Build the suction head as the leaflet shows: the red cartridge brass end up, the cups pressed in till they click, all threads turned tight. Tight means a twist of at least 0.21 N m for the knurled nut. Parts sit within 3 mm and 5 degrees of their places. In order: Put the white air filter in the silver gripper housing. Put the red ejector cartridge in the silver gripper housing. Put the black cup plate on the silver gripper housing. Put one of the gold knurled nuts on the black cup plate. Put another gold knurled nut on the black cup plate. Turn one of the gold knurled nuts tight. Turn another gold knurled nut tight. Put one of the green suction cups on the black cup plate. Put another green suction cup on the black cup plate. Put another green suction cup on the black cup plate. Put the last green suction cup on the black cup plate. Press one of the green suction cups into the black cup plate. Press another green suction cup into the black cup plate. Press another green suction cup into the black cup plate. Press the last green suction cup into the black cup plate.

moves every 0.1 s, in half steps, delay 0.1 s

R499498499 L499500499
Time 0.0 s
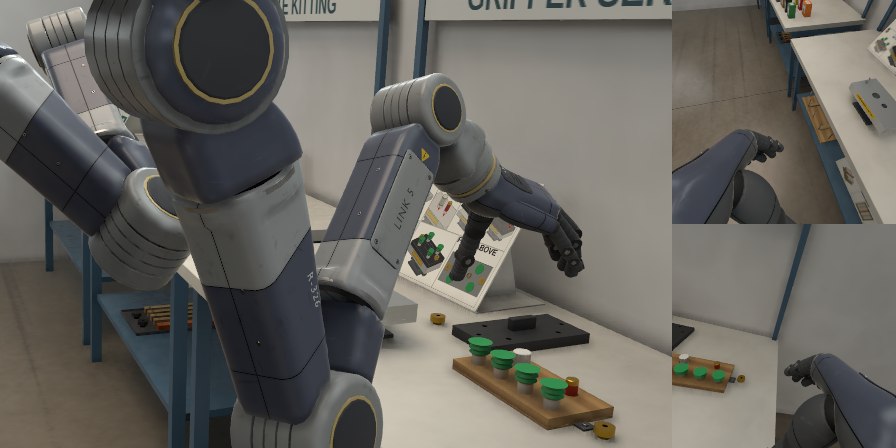C512 R551554469509591540597483517096t515488623i521606624m504606625r487607622l472604602e498570396 L440551520558581500547466419096t515512623i521394624m504394625r487393622l472396602e457544444

L497498500
L498494504501500499500
L500488508504500496500
L501480516509500495500e499502514
L502472523513498494500e498506521
L502464528516498491500e499504525
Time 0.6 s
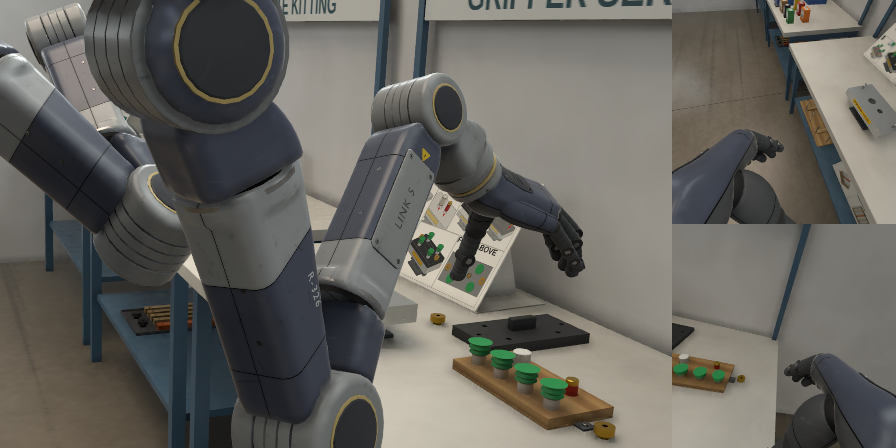C512 R551553469509591540597483517096t515488623i521606624m504606625r487607622l472604602e498570397 L441549522560580503547468417096t515512623i521394624m504394625r487393622l472396602e457544447

L501456534520500490500e500502533
L500446538525500488500e500502538
L497436541526500487500e499502547
L495428542530500486500e494502549
L495420542533500486500e489504550
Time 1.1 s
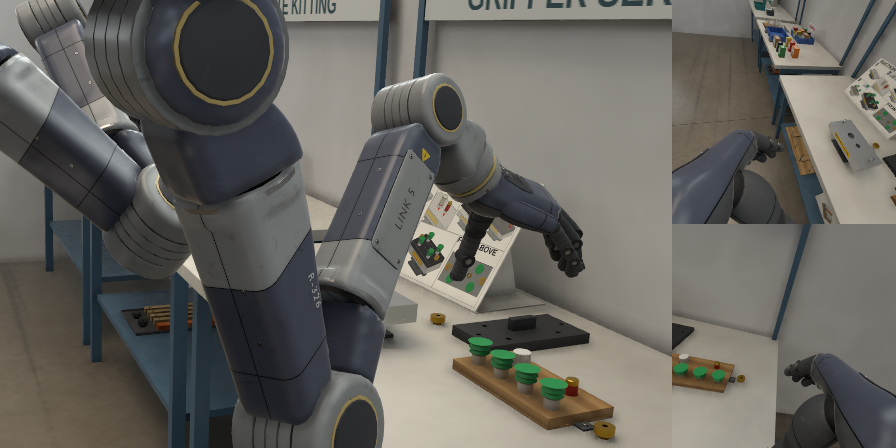C512 R551553469509591540597483517096t515488623i521606624m504606625r487607622l472604602e498570397 L442535533568571519544481413096t515512623i521394624m504394625r487393622l472396602e457544457

L491412538536500489500e486504556
L490406534539502489500e482504560
L490400528540504490500e477504564
L489396521543504493500e469504567
L488396514544506495500e464504568
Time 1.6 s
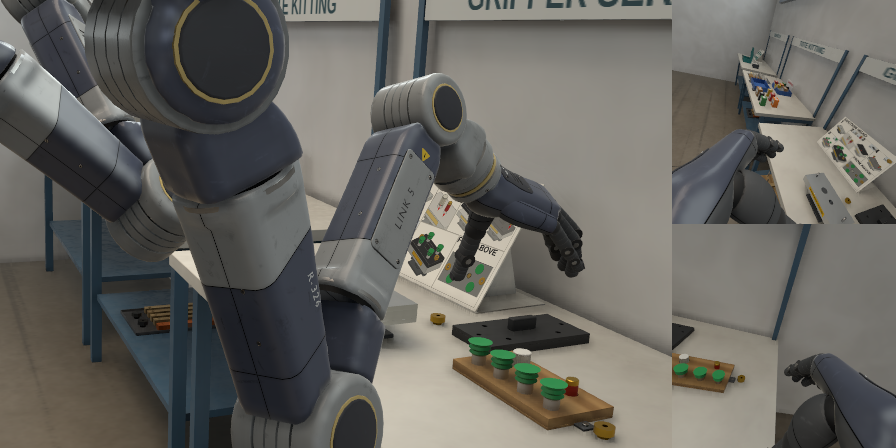C512 R551553469509591540597483517096t515488623i521606624m504606625r487607622l472604602e498570397 L440510544574554539542508410096t515512623i521394624m504394625r487393622l472396602e453545474

L491398505543508499500e457504569
L494402497542510502500e449504568
L498410491541512506500e443504565
L502420487539512510500e435502562
L506430483536514513500e429502559
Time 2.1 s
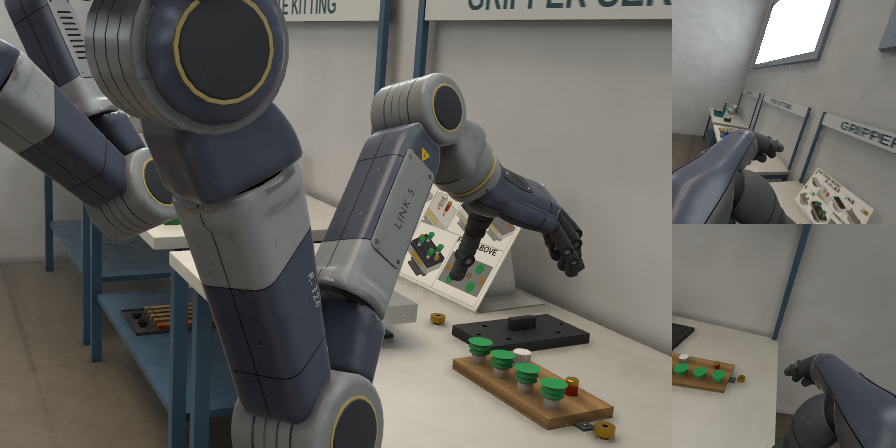C512 R551553469509591540597483517096t515488623i521606624m504606625r487607622l472604602e498570397 L439482546578537551534544417096t515512623i521394624m504394625r487393622l472396602e441545494

L511444482532514517500e424500556
L513456485527514521500e418496550
L515468487523514522500e414494546
L515478487519514523500e409492540
L516488485514516525500e405488535
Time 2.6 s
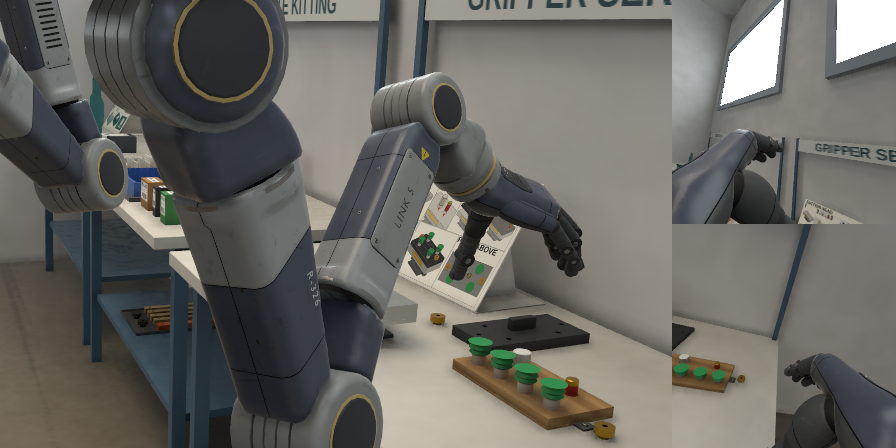C512 R551553469509591540597483517096t515488623i521606624m504606625r487607622l472604602e498570397 L443468543577537551513570430096t515512623i521394624m504394625r487393622l472396602e419543509

L518498484510516523500e403486527
L519508482506516522500e400482518
L519516482499518523500e399478514
L515526484493518522500e399474505
L511536485488514519500e400472497
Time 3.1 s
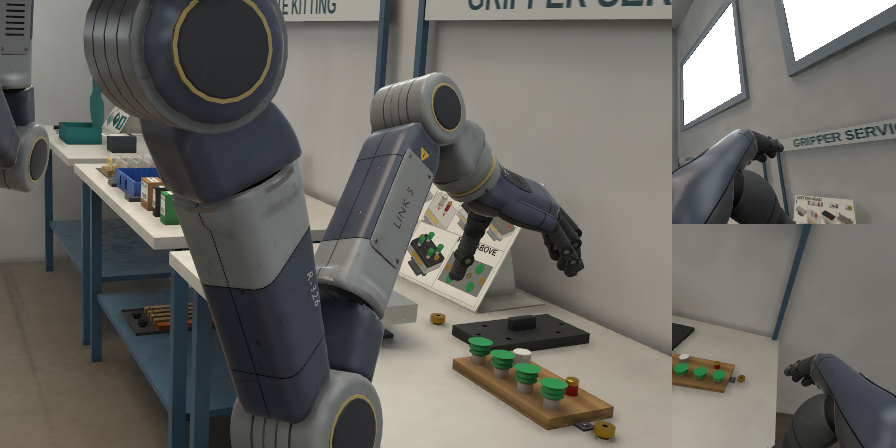C512 R551553469509591540597483517096t515488623i521606624m504606625r487607622l472604602e498570397 L448469539574551543485575435096t515512623i521394624m504394625r487393622l472396602e391538517

L506546486482512519500e403472489
L499554490479510519500e406470480
L492558494475506517500e412470475
L486560494471504516500e419470471
L480560493468502513500e425470466
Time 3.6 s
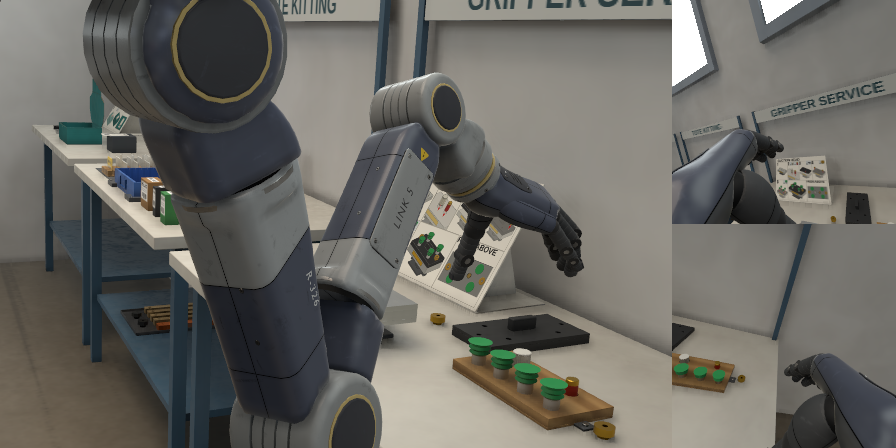C512 R551554469509591540597483517096t515488623i521606624m504606625r487607622l472604602e498570397 L449484536566571524466558426096t515512623i521394624m504394625r487393622l472396602e364530513

L475560496467498511500e431472463
L472558496467496508500e439472460
L471552494469494507500e445474461
L471548494470492506500e455474463
L472542493471492504500e460478466
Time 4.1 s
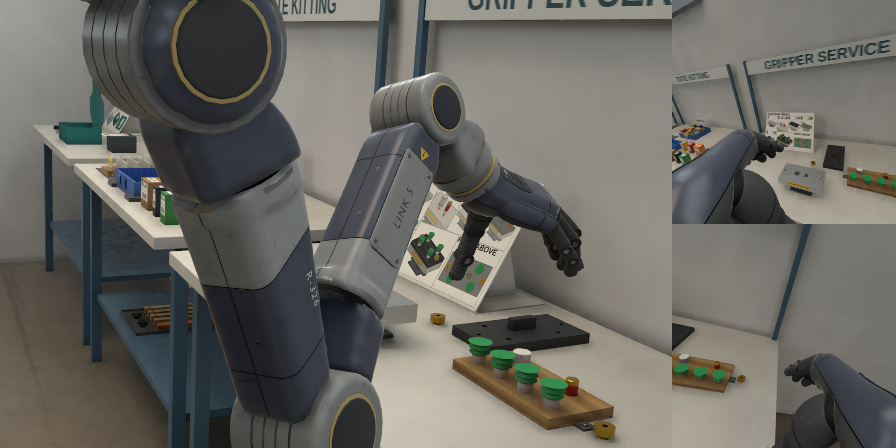C512 R551553469509591540597483517096t515488623i521606624m504606625r487607622l472604602e498570397 L442501535559581501463528411096t515512623i521394624m504394625r487393622l472396602e346522502

L475536493474492502500e467480467
L476530495477492502500e470482470
L479524495482494501500e481484477
L483518494486494502500e484488482
L488512492490496501500e487492485
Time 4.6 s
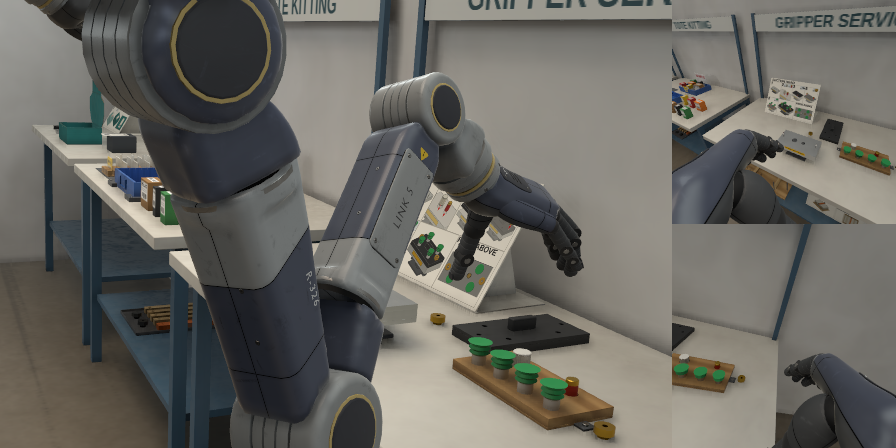C512 R551553469509591540597483517096t515488623i521606624m504606625r487607622l472604602e498570397 L435511533558580486470506405096t515512623i521394624m504394625r487393622l472396602e336518493

L492508494494498500500e495494491
L496502496497498500500
hold
hold
hold
hold
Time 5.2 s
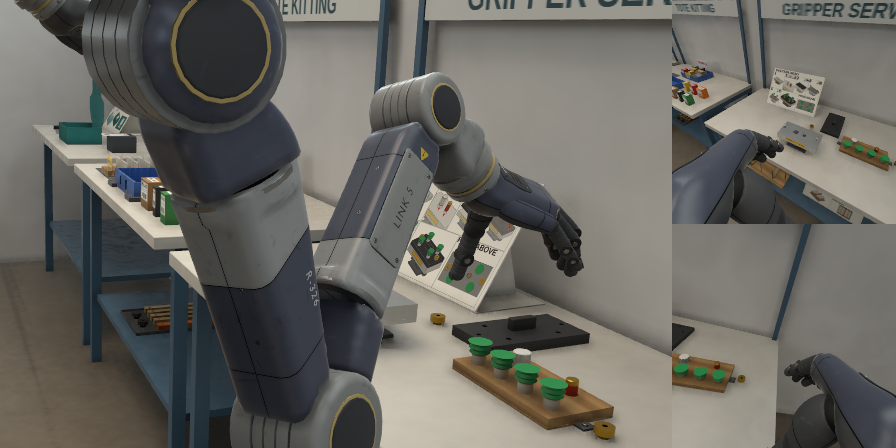C512 R551553469509591540597483517096t515488623i521606624m504606625r487607622l472604602e498570397 L433513533558580483472500404096t515512623i521394624m504394625r487393622l472396602e334516491

L500498494
hold
L500498494
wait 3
B501501500
B504504498
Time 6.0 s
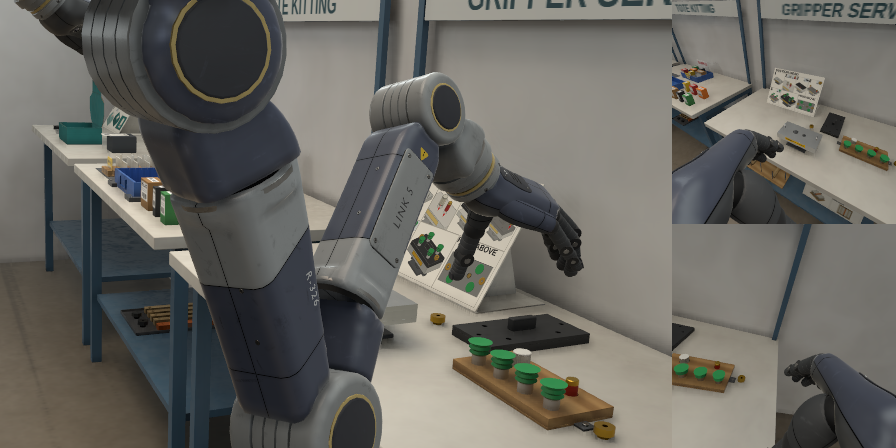C512 R551553469509591540597483517096t515488623i521606624m504606625r487607622l472604602e498570397 L433513532558580483472500404096t515512623i521394624m504394625r487393622l472396602e334516491

R499500499 B507509496
B511514495
B515518494
B519522492
B523526490
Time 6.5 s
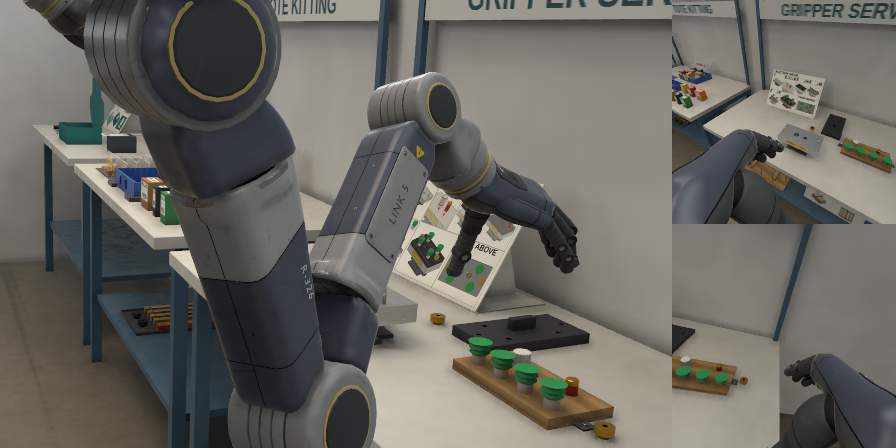C512 R551553474510591540597483516096t515488623i521606624m504606625r487607622l472604602e497570403 L434513539558580483471500404096t515512623i521394624m504394625r487393622l472396602e335516499

B526530488
B529534487
B532538485
B535541484
B537543483
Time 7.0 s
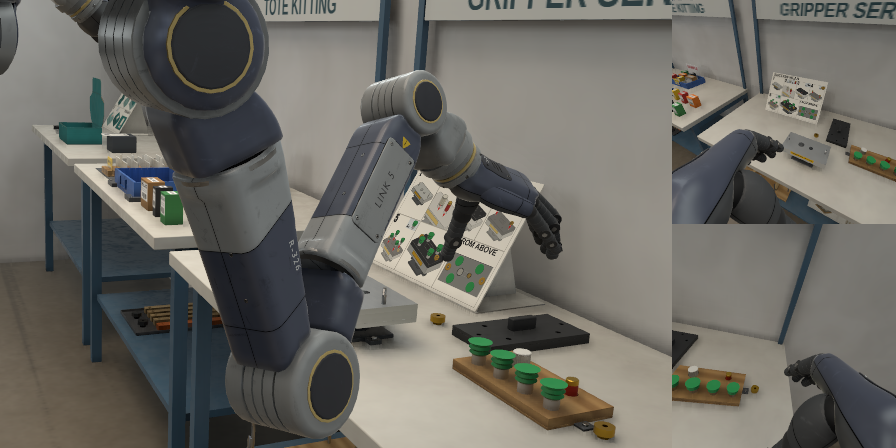C512 R551554491512591539598483511096t515488623i521606624m504606625r487607622l472604602e494570422 L437513561557580480466500406096t515512623i521394624m504394625r487393622l472396602e336516527

B540546483
B542548482
B543550481
B545551480
B546553479
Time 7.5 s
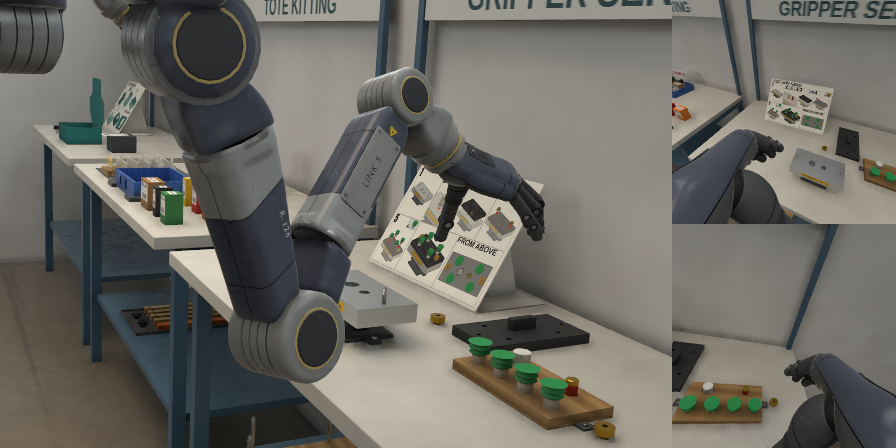C512 R553554517514591538598483504096t515488623i521606624m504606625r487607622l472604602e491570452 L444513595555580476460500408096t515512623i521394624m504394625r487393622l472396602e341516566

B546554479
B547554479
B547554479
B546554479
B546553480
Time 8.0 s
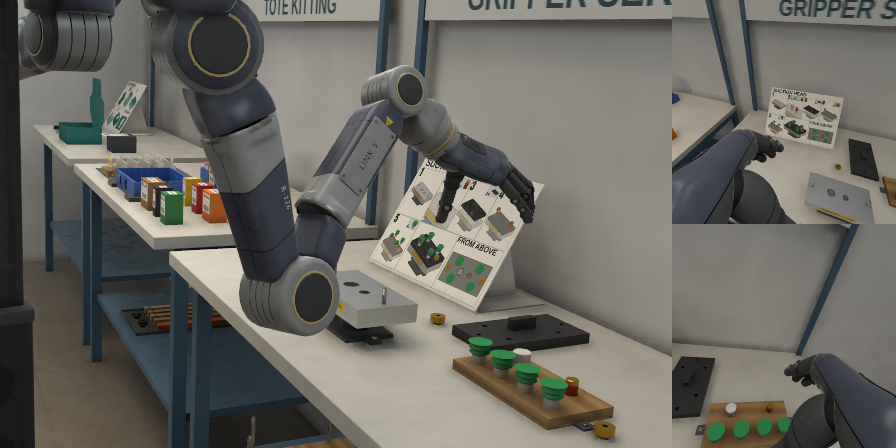C512 R557553546518591537598483496096t515488623i521606624m504606625r487607622l472604602e491570485 L455513632553580471452500412096t515512623i521394624m504394625r487393622l472396602e350516612

B545551480
B544550481
B542548481
B540546482
B538544483
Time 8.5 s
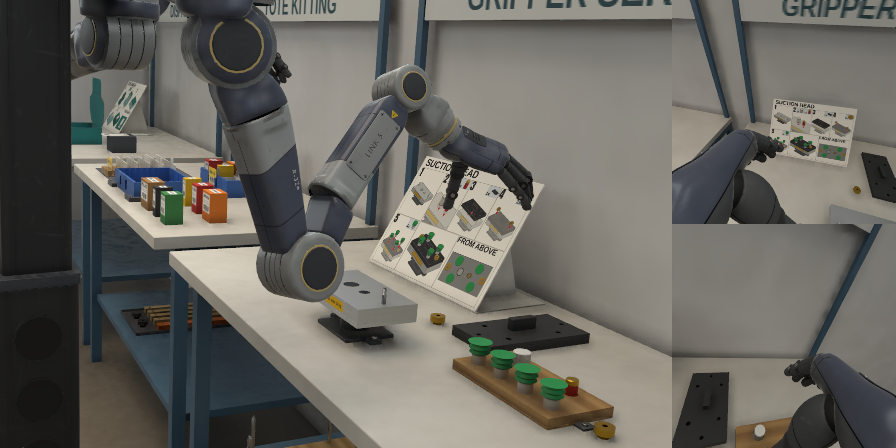C512 R564554572520591535598483489096t515488623i521606624m504606625r487607622l472604602e492570517 L469513667551580467446500416096t515512623i521394624m504394625r487393622l472396602e362516655

B535541484
B532538486
B529535487
B526531488
B523526489
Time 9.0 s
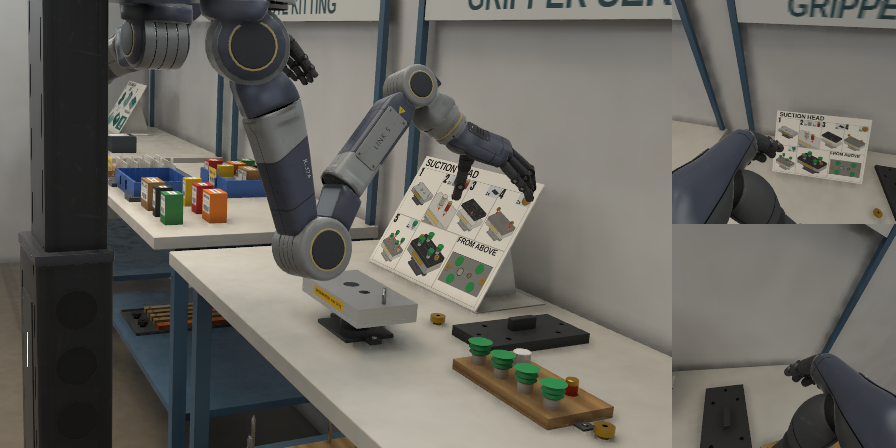C512 R570554593522591534597483483096t515488623i521606624m504606625r487607622l472604602e495570542 L481513693549580464441500419096t515512623i521394624m504394625r487393622l472396602e374516687

B520522491
B516519493
B512514495
B508509497
B504505498
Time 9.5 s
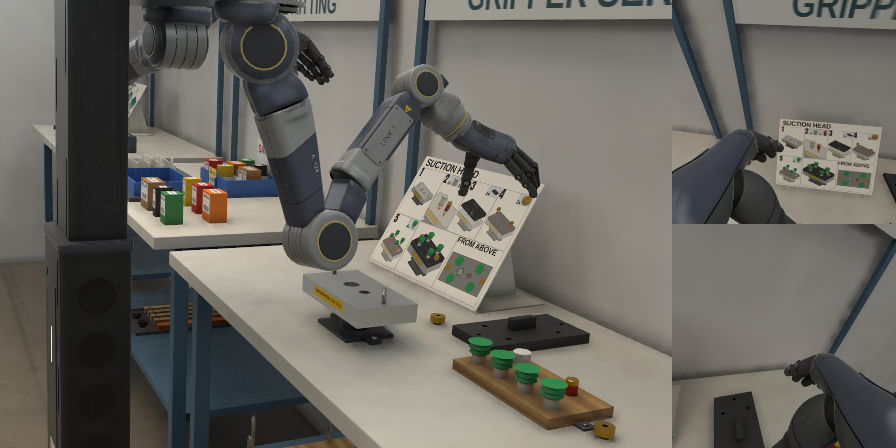C512 R574554604523591533596483480096t515488623i521606624m504606625r487607622l472604602e498570555 L488513706547580463438500421096t515512623i521394624m504394625r487393622l472396602e381516704

hold
hold
hold
hold
hold
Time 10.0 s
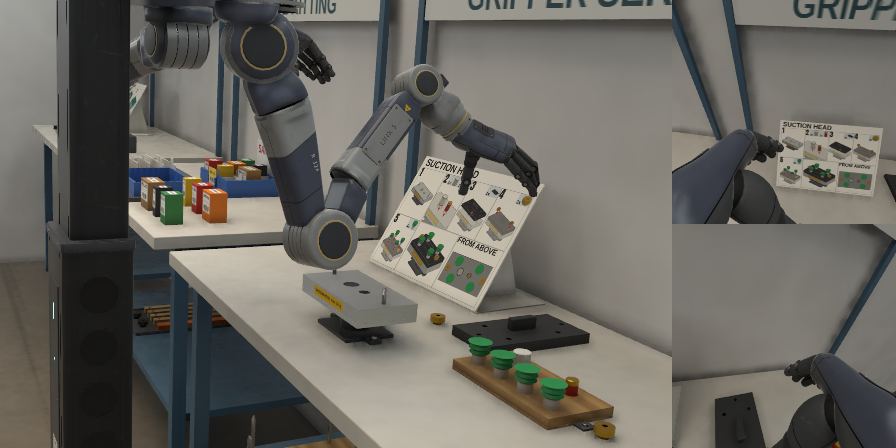C512 R574553604524591533596483479096t515488623i521606624m504606625r487607622l472604602e498570557 L488513707547580463438500421096t515512623i521394624m504394625r487393622l472396602e382516705

hold
hold
hold
hold
hold
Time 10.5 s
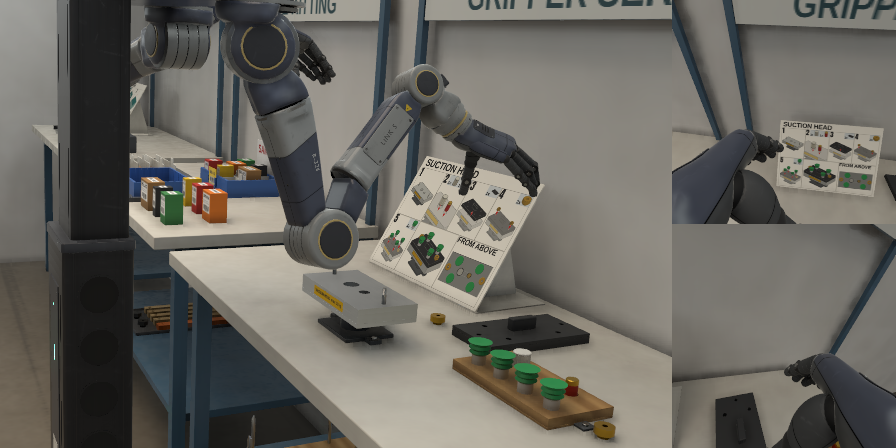C512 R574553605524591533596483479096t515488623i521606624m504606625r487607622l472604602e498570557 L489513707547580463438500421096t515512623i521394624m504394625r487393622l472396602e382516706

Rm500499500
Ri498500500m500485500r500492501l500499501
Ri496500500m500453485r500462496l502480507
Ri495500500m501445465r502437471l505448498
Rm502460453r502448450l507438471
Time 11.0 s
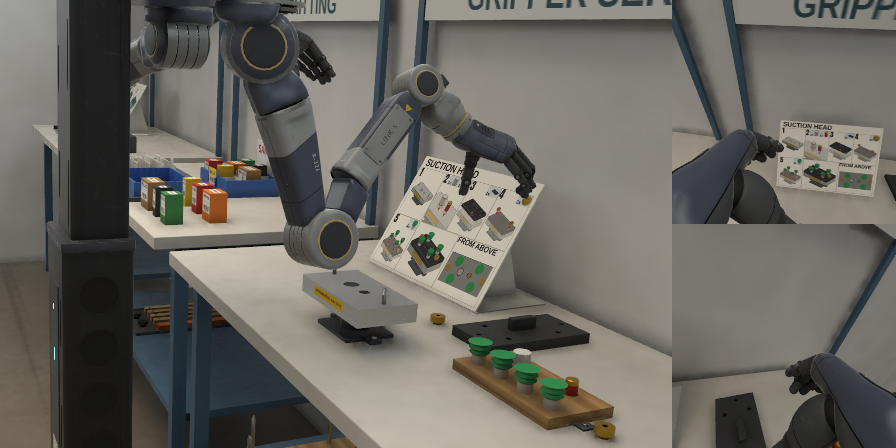C512 R574554604524591533596483479085t515488623i518605624m504571618r487579621l473591608e498570557 L489513707547580463438500421096t515512623i521394624m504394625r487393622l472396602e382516706

Ri498500500m502483465r502475452l505460452
Rr501496474l502488464
Rl500501483
hold
R500502492t500508501i500492501r500500499l500500497 L502506493500502500500e507512502
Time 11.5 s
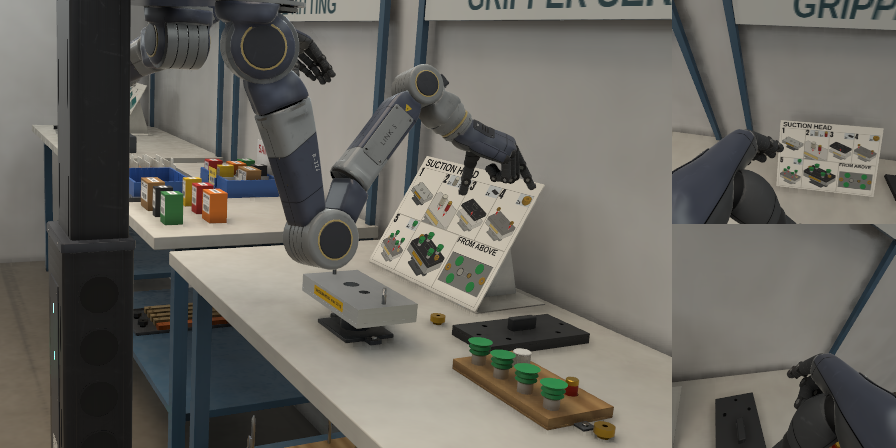C512 R574554604524591533596483479071t515488623i515605624m506543575r490540567l478539562e498570557 L489513707547580463438500421096t515512623i521394624m504394625r487393622l472396602e382516706

R505508482501498501500t500512501i500489501 L505518485500504500500e518536502
R510518466503494503500t500514501i500488501 L511538474500508500500e521552497
R515530451506490503500t500513500i500487500 L517558465500512500500
R520540439507486505500t500513500i500486500 L522574456500516500500
R523548430507482505500t500513500i500488500 L523580452501520499500
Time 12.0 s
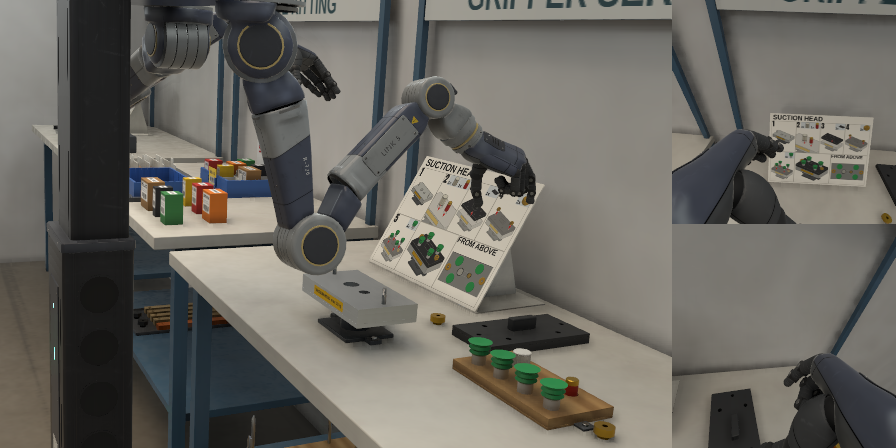C512 R577559597519591537598485485045t515505624i515587625m506543575r490540567l478539560e494571554 L492524701544580459432500426096t515512623i521394624m504394625r487393622l472396602e385526704

R523554427508480506500t500505500i500496500r500500499 L525584450503524500500e512556475
R521558432510480508500t501515499i501486499m500500498r500501498l501501498 L525584450501524501500e511548476
R521562437510478508500t500502500i500496500m500501500r500501500l501500500 L526584452500524500500e514548474
R521568443510478508500t499502500i499499500 L526586452500526500500e515546472
R518572448510478508500t499497500m500500501r500500501 L525586453500524500500e517540474
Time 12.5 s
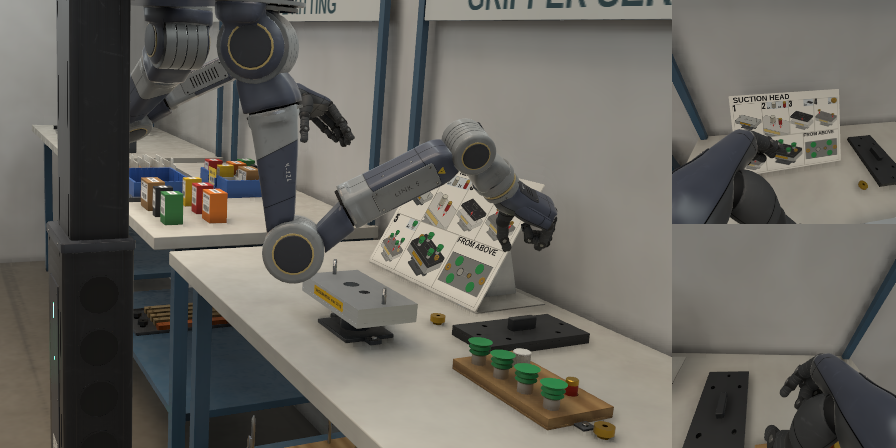C512 R583575579504588547600493504024t516519624i516573625m506544574r490540566l479539559e488573550 L499548688534580450417500444096t515512623i521394624m504394625r487393622l472396602e389542697

R515576454508478506500 L525584453500522500500e515530481
R512580462508480506500 L522578456500520500500e512516492
R510582472507482507500 L517568460500516500500e513514494
R507574480505484506500 L514554468501510499500
R503564489503488503500 L509536478501506499500
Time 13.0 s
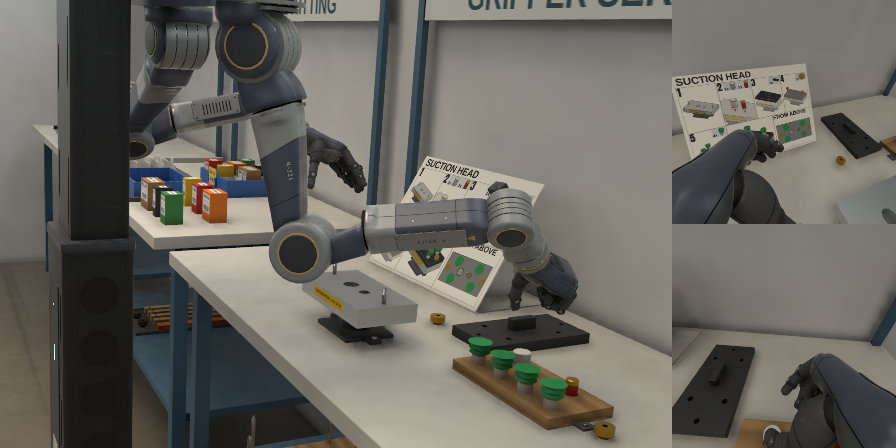C512 R586597569488584553597499523027t515517624i515576625m506543575r490540566l479539560e492572546 L505570675523580444408500461096t515512623i521394624m504394625r487393622l472396602e393550692

R502550493501492501500 L503520489500504500500
R497534497
R497518500 L499500499
R497506500500500500500
hold
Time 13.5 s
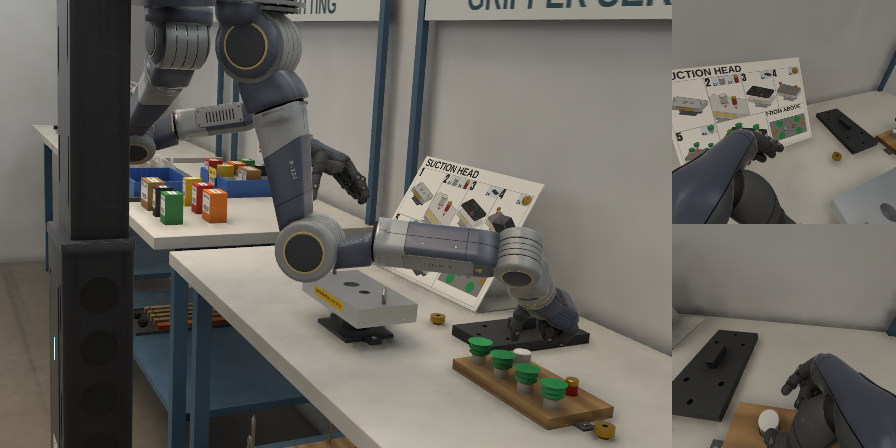C512 R587608568484583554596500528027t515517624i515576625m506543575r490540566l479539560e495571545 L506574673522580444407500463096t515512623i521394624m504394625r487393622l472396602e394552691

hold
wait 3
R497498500 L497500503
hold
hold
hold
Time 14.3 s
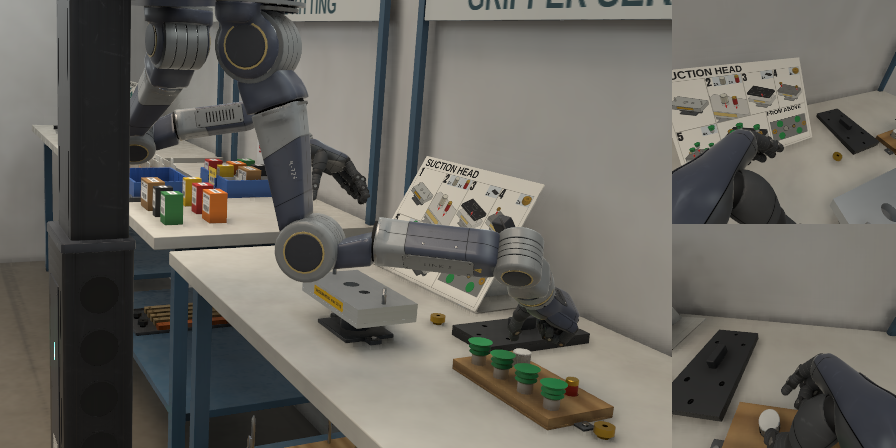C512 R587608568484583554596500528027t515517624i515576625m506543575r490540566l479539560e495571545 L506574674522580444407500463096t515512623i521394624m504394625r487393622l472396602e394552691

R494508508
R489518515
R491528514
R495534507t500504500i500496500
R499528501t500505500i500495500
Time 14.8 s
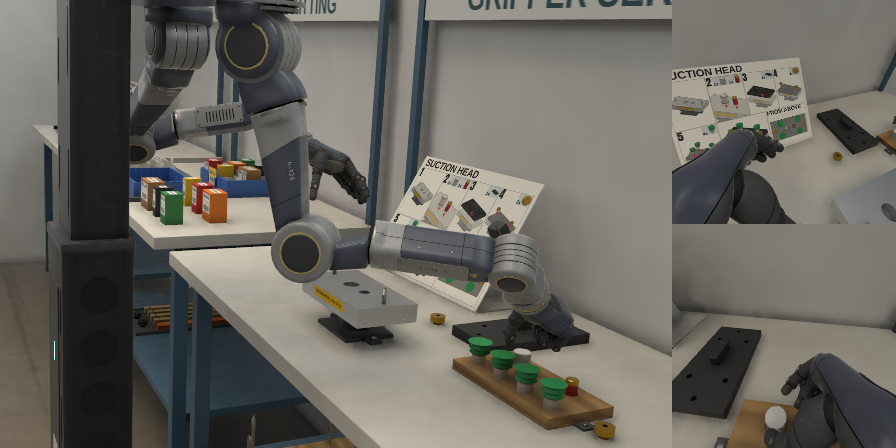C512 R585611570484583554596500528027t515517624i515576625m506543575r490540566l479539560e493572546 L506574674522580444407500463096t515512623i521394624m504394625r487393622l472396602e394552691

R499518499t500505500
R499508499t500504500i500495500
Rt500503500i500496500
Rt500503500i500495500
Rt500504500i500495500
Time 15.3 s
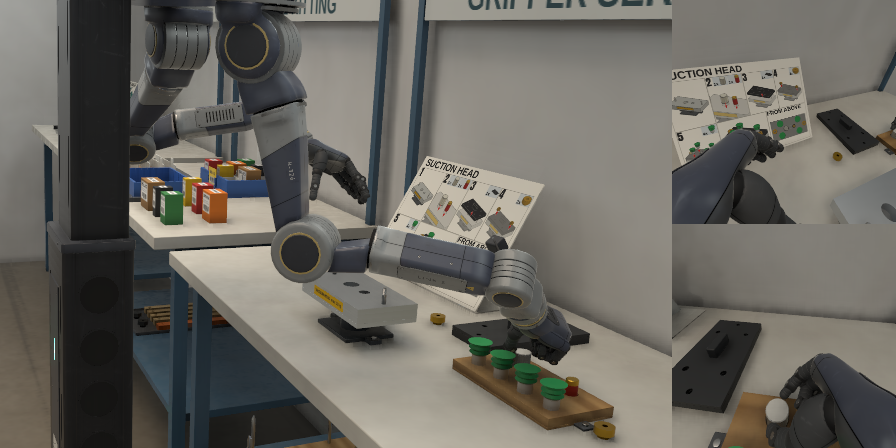C512 R585616570484583554596500528017t515524624i515569625m506543574r490540566l479539560e493572546 L506574674522580444407500463096t515512623i521394624m504394625r487393622l472396602e394552691

Rt500504500i500495500
R499500499t500501500i500498500
Rt500505498i501494498m500500498r500500498l500500499
Rt501510498i502490497m500500497r500500497l500500497
Rt501511497i502490497m500500497r500500497l501500497
Rt501512497i501490497m500500497r500500497
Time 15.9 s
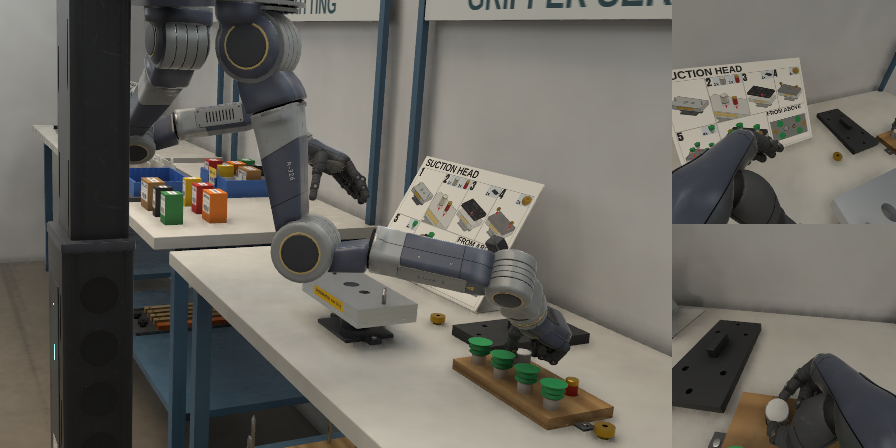C512 R585616570484583554596500528014t515525624i515566625m506543573r490540565l479539558e493572546 L506574674522580444407500463096t515512623i521394624m504394625r487393622l472396602e394552691

R497496500m500500497r500500497l501501497
R497486500t501511498i501489497m500500497r500500497
R500474500m500500497r500500497l500500498
R506468503m500500497r500500497l500500498
R508464512500498500500
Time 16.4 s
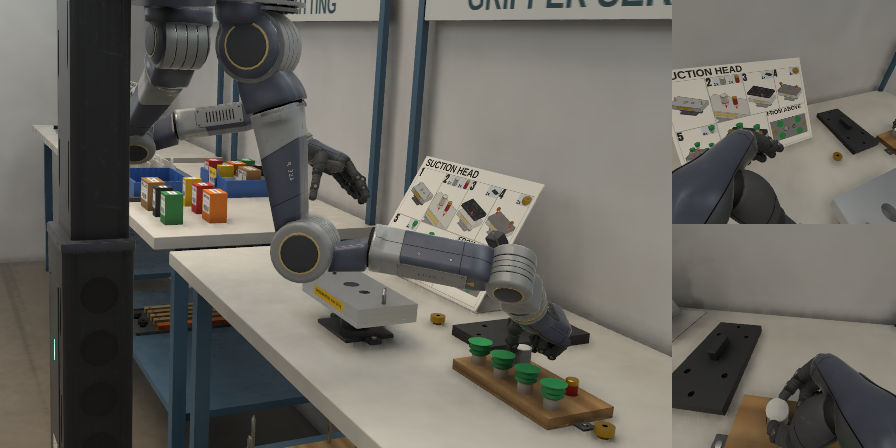C512 R585614571484583554596500528013t515526624i515566625m507543568r490540560l479540554e493572547 L506574674522580444407500463096t515512623i521394624m504394625r487393622l472396602e394552691

R504458529500496500500m500500497r500501498l500501498
R495456548501494499500
R473456563501492499500
R450460570500492500500m500501498r499501499l500501499
R435464571500490500500
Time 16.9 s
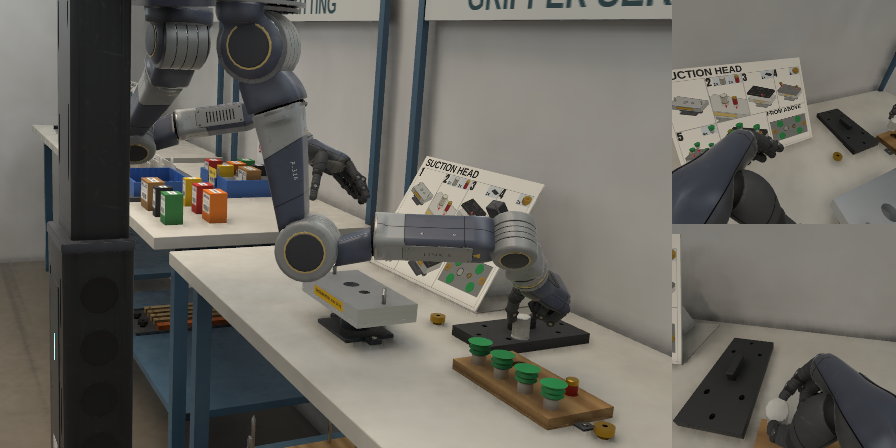C512 R584602581483583553595500532013t515526624i515566625m507544564r491541557l479540552e493572548 L507574674522580444407500463096t515512623i521394624m504394625r487393622l472396602e394552691

R425468569501488501500
R422474566501488501500m500501500r500501499
R419478563500488500500
R417480560500486500500
R415482558501486501500
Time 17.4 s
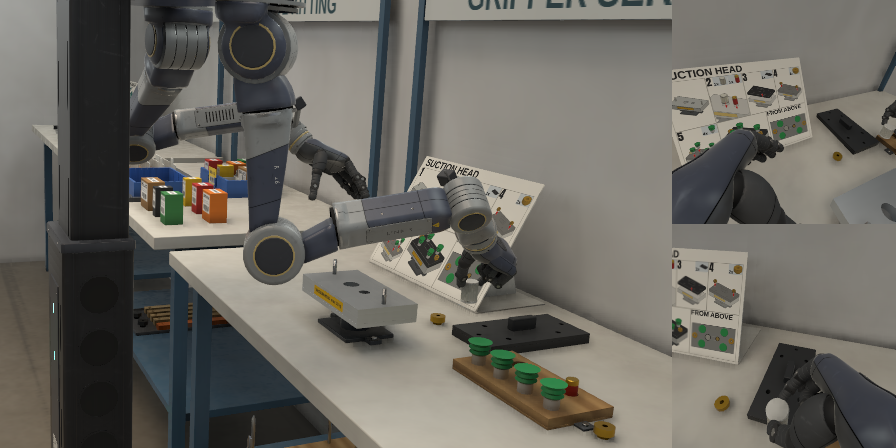C512 R564594600477583550591500541014t515526624i515566625m507545563r490542556l478541551e479575551 L506574674522580444407500463096t515512623i521394624m504394625r487393622l472396602e394552691

R414486554501488501500
R410488553503488500500
R409492548501488499500
R407496544500488500500
R406500537501488501500
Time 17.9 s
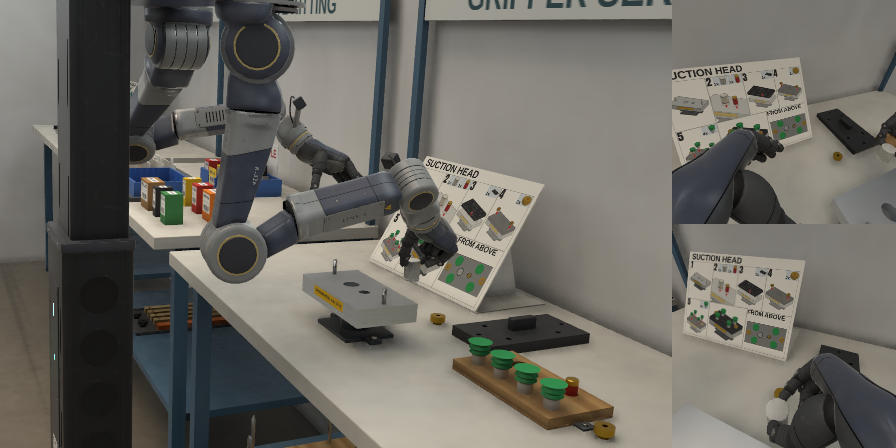C512 R539591615472583548585499552014t515526624i515566625m507545563r490542556l478541551e464575551 L506574674522580444407500463096t515512623i521394624m504394625r487393622l472396602e394552691

R410506529500490500500
R421512515500494500500e434482493
R438516503501494501500
R462518497
R480516496
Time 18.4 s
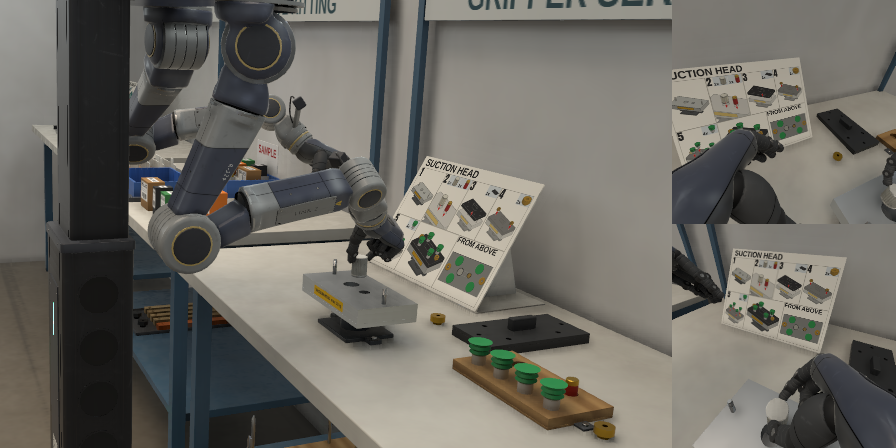C512 R517593622467583545581500559014t515526624i515566625m507545563r490542556l478541551e446570548 L506574674522580444407500463096t515512623i521394624m504394625r487393622l472396602e394552691

R493510495
R499504496
hold
L497498497
hold
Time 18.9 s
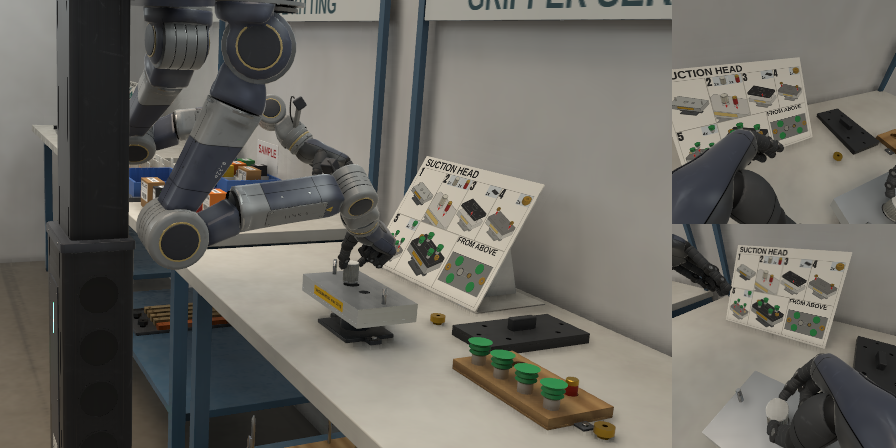C512 R514596622467583545581500559014t515526624i515566625m507545563r490542556l478541551e443569548 L506574674522580444407500463096t515512623i521394624m504394625r487393622l472396602e394552691

hold
hold
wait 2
R500498494
hold
R500500494
